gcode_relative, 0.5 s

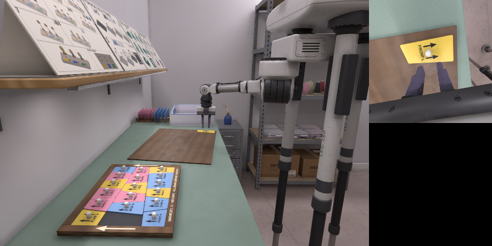R 462 -537 51, 0 0 -100, -100 8 0, 26. Base. Camera 554 872 410, 3 -97 -23, -100 -3 -1

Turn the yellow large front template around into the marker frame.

G91 G1 X-6.6 Y-18.6 Z-1.0 A0.2 B0.0 C-2.1 S25.5
